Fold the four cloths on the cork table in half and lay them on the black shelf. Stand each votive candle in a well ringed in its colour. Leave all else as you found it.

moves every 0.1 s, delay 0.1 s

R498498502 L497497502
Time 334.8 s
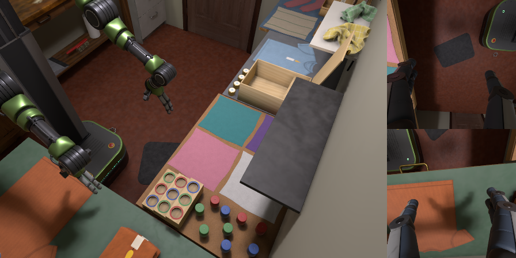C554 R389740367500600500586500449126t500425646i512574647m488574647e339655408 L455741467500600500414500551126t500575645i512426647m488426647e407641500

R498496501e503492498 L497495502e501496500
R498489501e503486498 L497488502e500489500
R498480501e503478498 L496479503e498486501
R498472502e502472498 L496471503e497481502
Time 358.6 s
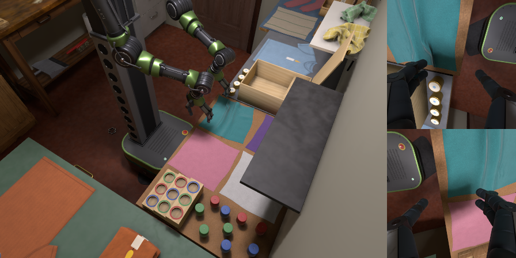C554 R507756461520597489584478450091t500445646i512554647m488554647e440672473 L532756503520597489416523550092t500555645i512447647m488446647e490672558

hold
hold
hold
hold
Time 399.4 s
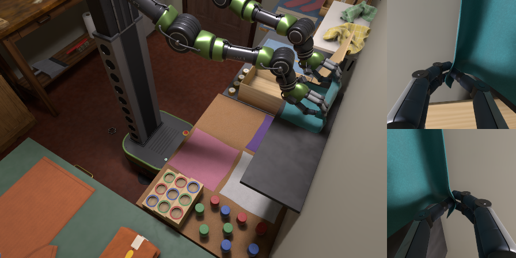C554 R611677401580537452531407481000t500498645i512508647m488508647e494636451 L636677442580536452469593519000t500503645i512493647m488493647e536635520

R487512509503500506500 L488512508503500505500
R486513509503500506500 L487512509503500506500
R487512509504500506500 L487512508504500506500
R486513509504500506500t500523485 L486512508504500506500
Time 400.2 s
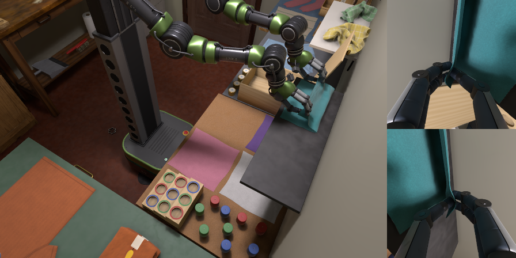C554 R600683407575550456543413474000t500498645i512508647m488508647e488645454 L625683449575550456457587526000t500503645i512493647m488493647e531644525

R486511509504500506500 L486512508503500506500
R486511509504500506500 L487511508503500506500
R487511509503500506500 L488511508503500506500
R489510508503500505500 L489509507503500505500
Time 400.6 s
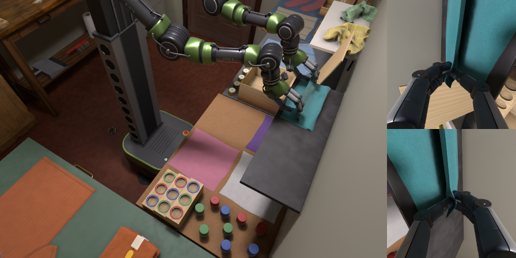C554 R594686411571556458548417471000t500498645i512508647m488508647e485648455 L619686452571556457452583529000t500503645i512493647m488493647e528647527

R492509506502500504500 L491508505503500504500
R494507504502500503500 L494507503
L498506501502500502500
hold
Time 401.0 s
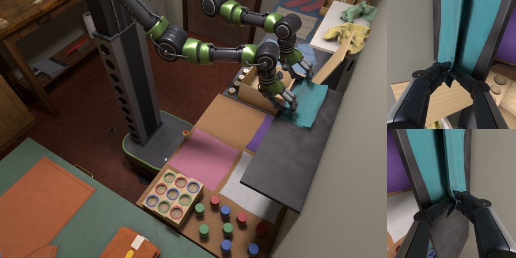C554 R590688414568561459552421469000t500498645i512508647m488508647e483650456 L615688455568561459448579531000t500503645i512493647m488493647e527649528

hold
R503503498500500501500
hold
R503503499
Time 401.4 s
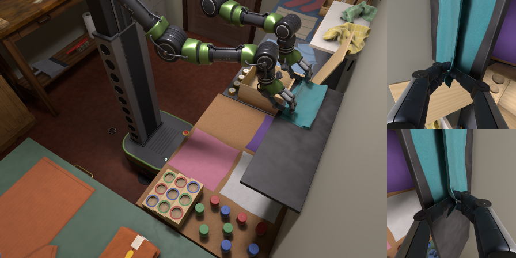C554 R589689414568562460553421468000t500498645i512508647m488508647e483650456 L615689455568562460447579532000t500503645i512493647m488493647e527649528

hold
Rt500521486i500479489m500480490 Lt500477486i500520489m500519490
R503502498t500508494i500490494m500491495 L502502498t500490493i500510494m500509495
Rt500490499i500505498m500505498 Lt500508499i500495498m500494499
Rt500484501i500512500m500512500 Lt500516500i500488499m500487499
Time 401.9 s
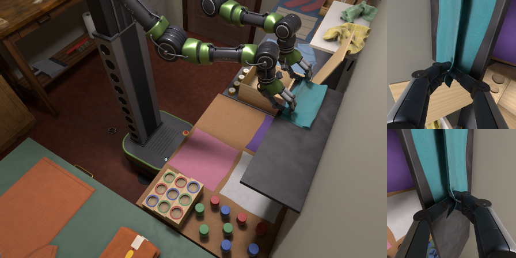C554 R589689414567562460553421469000t500498644i512508647m488508646e483650456 L615689455568562460447579532000t500504645i512493647m488493647e527649528

R503502499t500480502i500513500m500514501 L503502498t500519501i500486500m500486500
hold
Rt500493501i500504500m500504501 Lt500506501i500495501m500496501
Rt500499500m500501500 Li500499500
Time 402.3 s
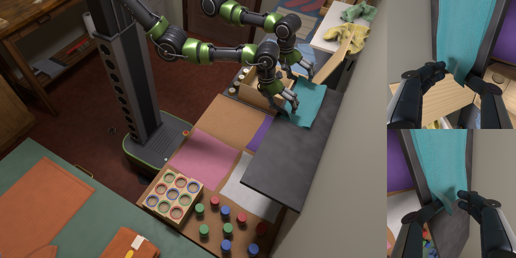C554 R589688414567562460553421469024t500479645i512520647m488520647e483650456 L615688455568562460447579532025t500522645i512480646m488480646e527649528

Lt500499500
R503502499 L502502498i500501500
R503501498 L502501498
R503500498 L502500498
R503499498 L503499498
R503499499 L503499498
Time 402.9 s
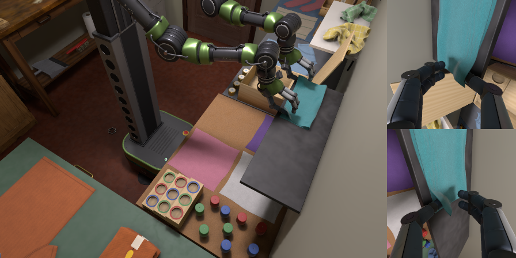C554 R589688414567562460553421469024t500479645i512520647m488520647e483650456 L614688455568562460447579532024t500521645i512480647m488480647e527649528

R502499499 L502499498
R501500500 L500500499
R498501502 L497501501
R494501505 L493502504
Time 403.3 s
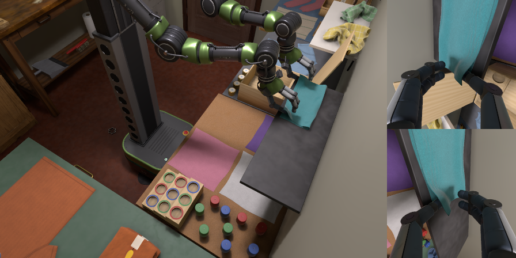C554 R589687414567562460553421469024t500479645i512520647m488520647e483650456 L614687456568562460447579532024t500521645i512480647m488480647e527649528

R488502508 L488502507
R482502512 L482503511
R476502515 L476502514
R471503519 L470503518
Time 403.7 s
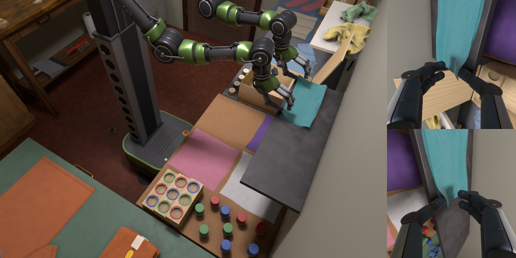C554 R584687417567562460553421469024t500479645i512520647m488520647e479653458 L609687459568562460447579532024t500521645i512480647m488480647e523653531

R466503522 L466503521
R464504524 L463504524
R463505524 L463505525
R465506523 L465506523
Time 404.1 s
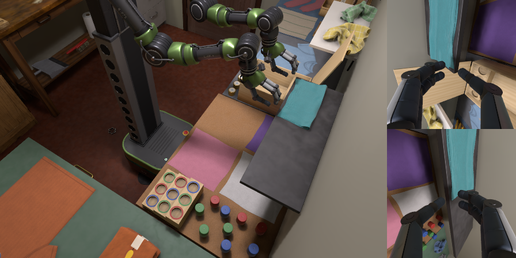C554 R572687424567562460553421469024t500479645i512520647m488520647e469661462 L598687466568562460447579532024t500521645i512480647m488480647e515661537

R470507520 L470506520
R478507515 L477507514
R486507510 L485507509
R493506505 L493506504
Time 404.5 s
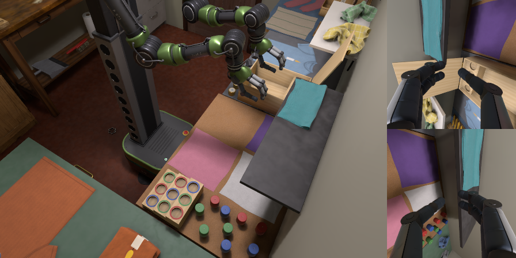C554 R562688431567562460553421469024t500479645i512520647m488520647e459667467 L587688472568562460447579532024t500521645i512480647m488480647e506666545

hold
hold
hold
hold
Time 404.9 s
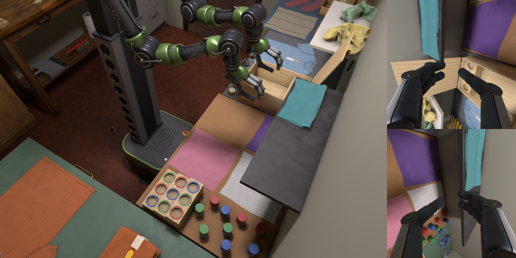C554 R560689432567562460553421469024t500479645i512520647m488520647e457668468 L586689473568562460447579532024t500521645i512480647m488480647e504667546

R502503499 L501503499
R502508499e489510504 L502508499e491511508
R502516499e489519504 L502516499e491519508
R502525499e489527504 L502526498e491527508
R502533499e488532505 L502533498e490532509
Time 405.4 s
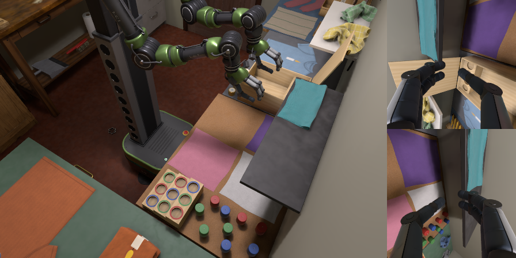C554 R560691432567562460553421469024t500479645i512520647m488520647e457669468 L586691473568562460447579532024t500521645i512480647m488480647e504669547

R502536499e487533505 L502536498e489533509
R502535499e488533505 L501534499e490533509
R502531500e489532505 L501531499e490533508
R502529500e489532504 L501529499e491532508
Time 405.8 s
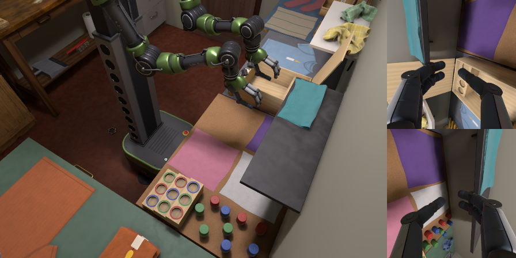C554 R560702432567562460553421468024t500479645i512520647m488520647e456678468 L586702473568562460447579532024t500521645i512480647m488480647e504678547

R502528500e490532504 L502528499e491532508
R502529499e490532504 L502529499e491532508
R502528499e490532504 L502528498e492532507
R502523499e491531504 L502523498e492531506
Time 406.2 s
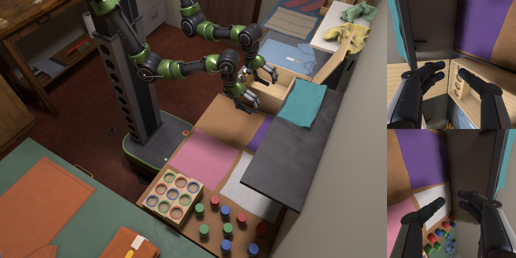C554 R560711432567562460553421469024t500479645i512520647m488520647e456687468 L586711473568562460447579532024t500521645i512480647m488480647e504687547

R502515499e491523504 L501515498e492523506
hold
hold
hold
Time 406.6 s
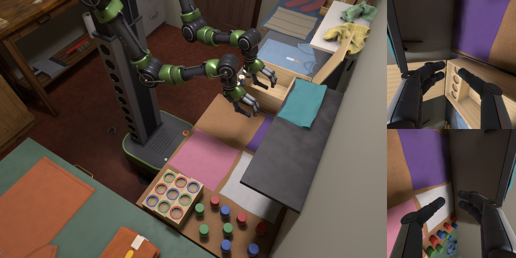C554 R561715432567562460553421469024t500479645i512520647m488520647e456694468 L586715473568562460447579532024t500521645i512480647m488480647e504694547

R502505500t500496500i500503500m500503500 L502505499t500503500i500496500m500497500
R502508500t500488500i500512500m500512500 L502508499t500512500i500488500m500488500
R502512499501500501500t500480500i500520500m500520500 L502512499500500501500t500520500i500480500m500480500
R502515499t500475500i500526500m500526500 L502515499t500525500i500475500m500474500
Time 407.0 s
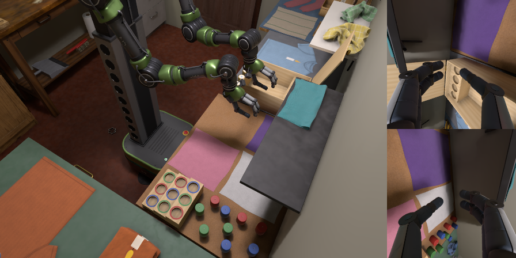C554 R561716432567562460553421469036t500473646i512526647m488526647e456694468 L586716473568562460447579532036t500527645i512474647m488474647e504694547

R502518499501500502500t500472500i500528500m500528500 L503518498501500502500t500527500i500472500m500472499
R503520499501500502500t500475500i500526500m500526500 L503521498t500525500i500474500m500471499
R504523498501500502500t500472499i500528499m500528499 L504523497502500502500t500528500i500471499m500471499
R505525498502500502500t500481500i500520499m500520499 L504525497502500503500t500519500i500480499
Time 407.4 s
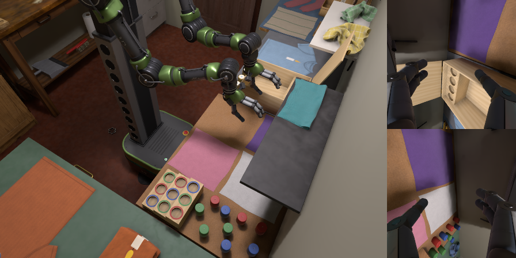C554 R561721432566564460555423468099t500441646i512558647m488558647e456694468 L586721473567563460446578532099t500558646i512443647m488441647e504694547

R505526497502500502500 L505526497
R505526497502500503500t500496500 L506526496501500503500t500504499i500496500
R506525497 L506526496501500503500
R506524497502500503500 L506524496501500503500
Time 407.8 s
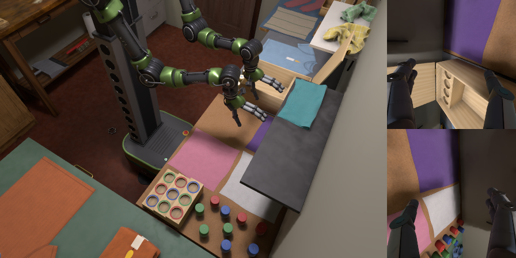C554 R562729431565566462557425466126t500425646i512574646m488574646e457694467 L588729472565566461444575534126t500574646i512426646m488426646e505694546

R507523497 L507524495502500503500t500501500
R507522496502500502500 L507522495
R508522496502500502500 L508522494502500502500
R508521496502500503500 L508521495502500503500
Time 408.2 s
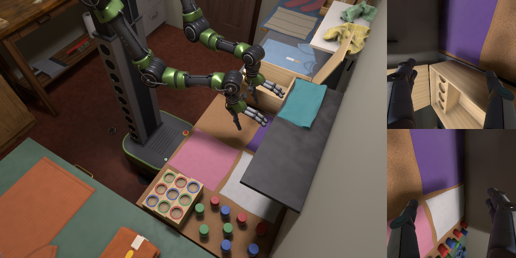C554 R563735430563568463558427465126t500425646i512574646m488574646e459693466 L589735471563568462442573535126t500575645i512426647m488426646e507692545

R509521495502500503500 L509520494
R510519494501500503500 L510519493501500503500
R512519493501500503500 L512520492501500503500
R513519493501500503500 L514519491502500503500
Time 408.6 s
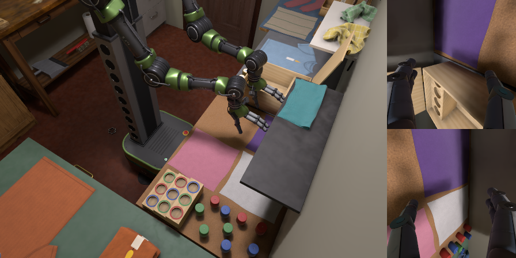C554 R566741429561571464561429463126t500425646i512574646m488574646e463691465 L592741470561570464439571536126t500575645i512426647m488426646e510691542

R515518492502500503500 L516518491502500503500
R517518491502500503500 L517518490502500503500
R519517490502500503500 L518517489502500503500
R520517489502500503500 L520517487
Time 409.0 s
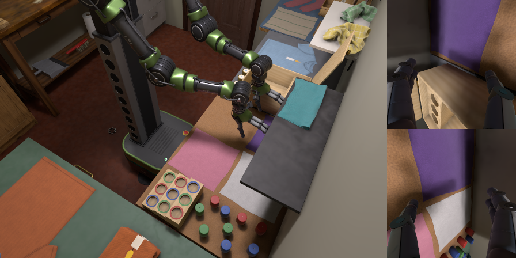C554 R570746427558573465563432462126t500425646i512574646m488574646e469688463 L596746467559573465437568537126t500575645i512426647m488426646e515687538

R521517488 L521517486502500503500
R522516487502500502500 L523517485
R523515487502500502500 L523515485501500503500
R523514487 L522515485501500502500
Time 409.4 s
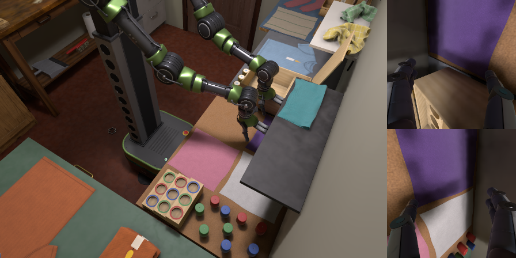C554 R576751423556575466565434461126t500425646i512574646m488574646e478681459 L602751464557575466435566538126t500575645i512426647m488426646e523680531

R522513489501500502500 L520513486501500502500
R520512490 L517514488
R516511492501500502500 L515513490
R513511493
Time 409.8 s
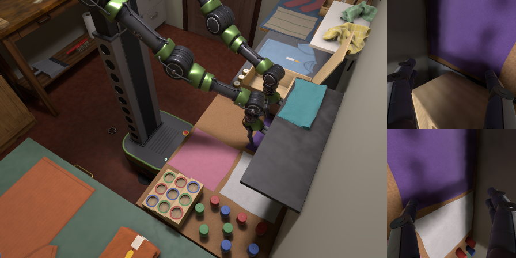C554 R581753420555577467565436460126t500425646i512574646m488574646e488671455 L607754460555576467434565539126t500575645i512426647m488426646e532668524

L508506495
L531475472494500494500
L505505496500501500500
L527481476495500495500
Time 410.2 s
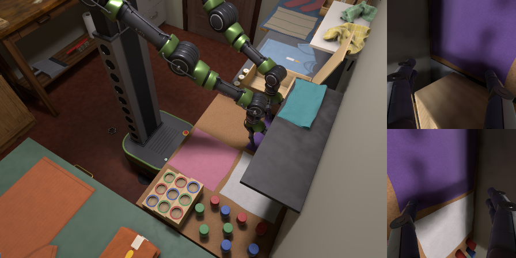C554 R582754419555577468566437460126t500425646i512574646m488574646e494664453 L611750458557574465436567537126t500575645i512426647m488426646e535663521

L490527509504500504500
L523486479496500496500
L489528510504500505500
R508506497 L523486479496500496500
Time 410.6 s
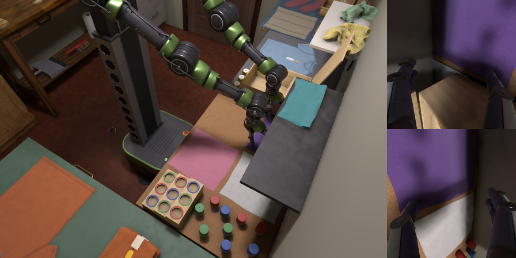C554 R582754419554577468566437460126t500425646i512574646m488574646e494664453 L612750457558573464437568537126t500575646i512426647m488426646e536662521

L490528510504500505500
L522488480497500497500
L488530511505500505500
L521488481497500496500
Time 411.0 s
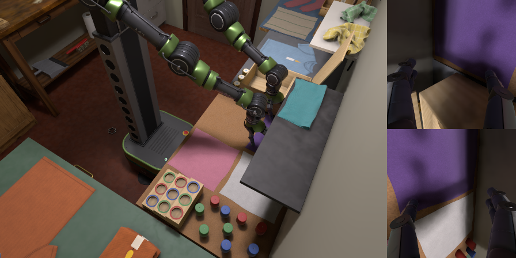C554 R582754419554577468566437460126t500425646i512574646m488574646e494664453 L612750457557574464436568537126t500575646i512426647m488426646e536662521

L489529510504500504500
L522487480497500496500
R508506497 L489529510504500505500
L522487480497500497500
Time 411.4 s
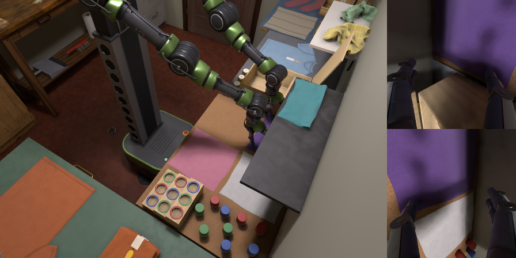C554 R582754419554577468566437460126t500425646i512574646m488574646e494664453 L611750457558574464437568537126t500575646i512426647m488426646e536662521

L489529510504500505500
L522487480497500496500
L490528510504500504500
L522488481497500497500
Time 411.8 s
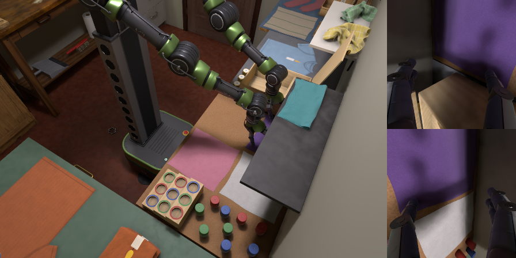C554 R582754419554577468566437460126t500425646i512574646m488574646e494664453 L611750457558574465436568537126t500575646i512426647m488426646e536662521

L490528510504500505500
L521488480497500497500
L490527509504500504500
L521489481497500496500
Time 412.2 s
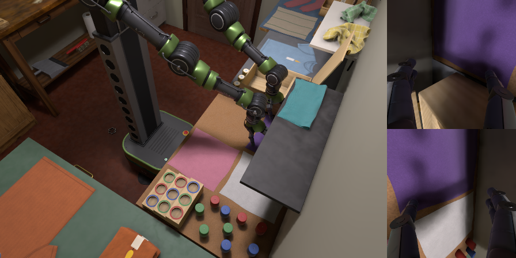C554 R582754419554577468566437460126t500425646i512574646m488574646e494664453 L611750457557574465436567537126t500575646i512426647m488426646e536662521

R508506497 L491526508503500504500
L521489481497500497500
R508507497 L493529506503500504500
R508508498499500499500 L500519500
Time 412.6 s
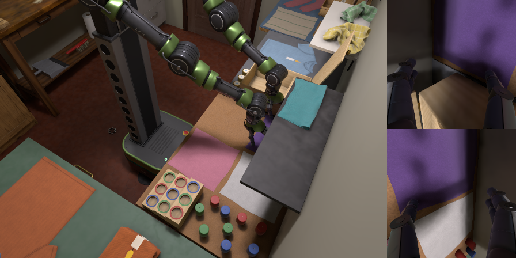C554 R582754419554577468566437460126t500425646i512574646m488574646e494664453 L611750457557574464436567537126t500575646i512426647m488426646e536662521

R507510498 L491531507503500503500
R506511499499500498500 L500516499500500499500
R506510498 L502512497
R506510498499500498500 L502511497499500498500
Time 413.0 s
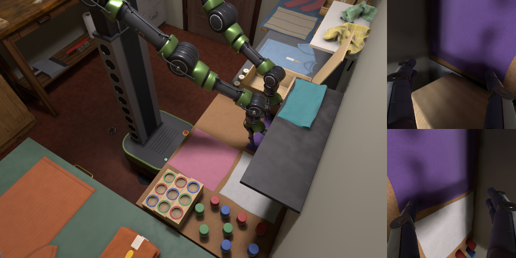C554 R582755419556576467565435460126t500425646i512574646m488574646e493665453 L608755460556575466435566538126t500575646i512426647m488426646e535664521

hold
R507511498 L505510496
hold
Rt500499499
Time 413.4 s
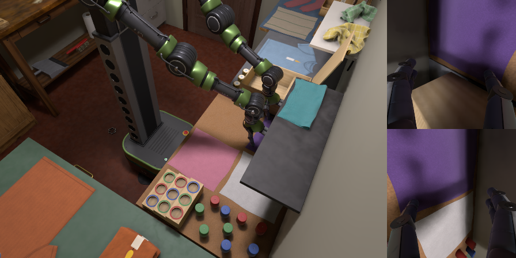C554 R582755420556576466565435461126t500426646i512574646m488574646e492666454 L607755460558574465436567538126t500573646i512426647m488426646e533667523

Lt500503499
Rt500499499
Lt500503498
Lt500503498
R506511498 L505510496
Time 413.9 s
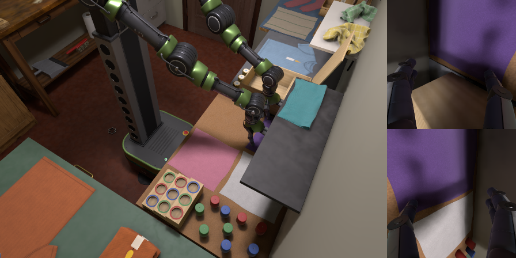C554 R582755419556575466565434461126t500425645i512574646m488574646e492666454 L608755460557574465436567538126t500574646i512426647m488426646e533666523

R504511499 L503510497t500503499
R502511501 L500510499
R500511502t500499500 L498510500t500504499
R499510502t500498500 L497510501t500505498
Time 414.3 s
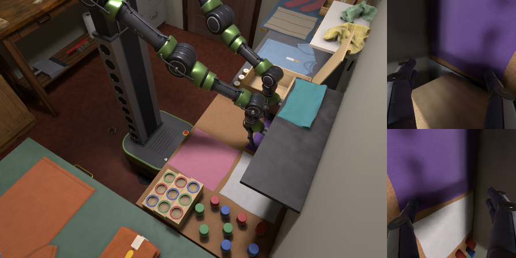C554 R582755420556576466565435461126t500426646i512574646m488574646e491667454 L607755460558574465436567537126t500573646i512426647m488426646e532668524

R498509503t500496499 L496509501t500507497
R497509503500500500500t500494498 L495509502t500508496
R496510504t500492497 L495509502t500510496
R496509504t500490496 L495509502t500511495
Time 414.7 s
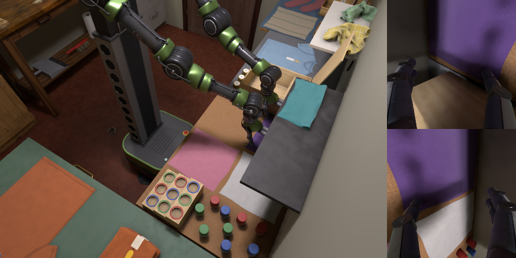C554 R580755421557575466564434461125t500431648i512574646m488574646e487672456 L606755461558574465437568537126t500571647i512426647m488426646e529672526

R495509504t500488495 L494509503
R494509504t500486494 L493509503501500501500t500512495
R494509504t500485493 L493509504t500512494
R494509504t500485493 L493509504t500513494
